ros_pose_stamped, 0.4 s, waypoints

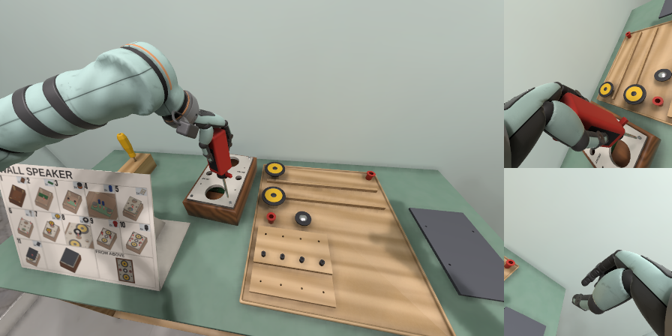R 520 -474 315, 34 -6 -94, 92 -18 34, 9, tips 13 24 104, 13 55 106, 5 37 62. L 518 146 279, 0 1 -100, -89 46 0, 36, tips 14 -14 104, 18 -63 105, 4 -63 105. Base. Head 9 29. Camera 207 13 522, 73 13 -67, 15 -99 -4
right_pose: {position: {x: 0.5197, y: -0.4740, z: 0.3152}, orientation: {x: 0.761, y: 0.625, z: 0.112, w: 0.133}}
right_gripper: {position: 0.0091}
right_thumb: {thumb_x: 0.0126, thumb_y: 0.0241, thumb_z: 0.1043}
right_index: {index_x: 0.0130, index_y: 0.0546, index_z: 0.1059}
right_middle: {middle_x: 0.0053, middle_y: 0.0369, middle_z: 0.0621}
left_pose: {position: {x: 0.5182, y: 0.1460, z: 0.2793}, orientation: {x: -0.518, y: 0.856, z: 0.003, w: 0.003}}
left_gripper: {position: 0.0361}
left_thumb: {thumb_x: 0.0137, thumb_y: -0.0142, thumb_z: 0.1044}
left_index: {index_x: 0.0177, index_y: -0.0629, index_z: 0.1052}
left_middle: {middle_x: 0.0042, middle_y: -0.0629, middle_z: 0.1048}
base: {forward: 0.0000, left: 0.0000, turn_left: 0.000}
head: {pan: 0.152, tilt: 0.500}

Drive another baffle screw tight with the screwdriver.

right_pose: {position: {x: 0.5195, y: -0.4740, z: 0.3152}, orientation: {x: 0.761, y: 0.625, z: 0.111, w: 0.134}}
right_gripper: {position: 0.0094}
right_thumb: {thumb_x: 0.0122, thumb_y: 0.0234, thumb_z: 0.1046}
right_index: {index_x: 0.0129, index_y: 0.0548, index_z: 0.1059}
right_middle: {middle_x: 0.0053, middle_y: 0.0369, middle_z: 0.0622}
left_pose: {position: {x: 0.5171, y: 0.1407, z: 0.2718}, orientation: {x: -0.501, y: 0.866, z: 0.001, w: 0.001}}
left_gripper: {position: 0.0208}
left_thumb: {thumb_x: 0.0161, thumb_y: -0.0413, thumb_z: 0.0964}
left_index: {index_x: 0.0171, index_y: -0.0465, index_z: 0.1012}
left_middle: {middle_x: 0.0042, middle_y: -0.0502, middle_z: 0.1003}
base: {forward: 0.0000, left: -0.0002, turn_left: 0.000}
